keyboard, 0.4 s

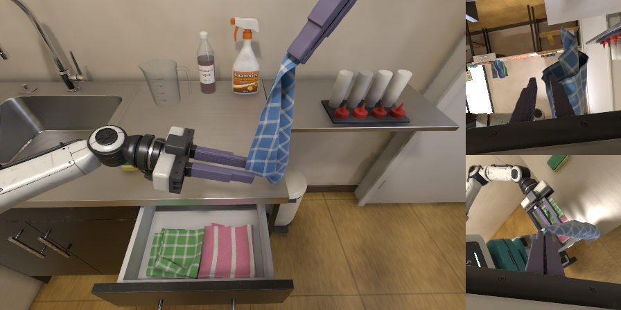R 94 113 312, -55 81 -21, 59 56 58, 2. L 29 327 275, 98 20 -5, 5 0 100, 25. Base. Head 0 46. Camera 1371, 0 72 70, 100 0 0

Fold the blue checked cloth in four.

R> x2 L> d6 f2 s1 x4
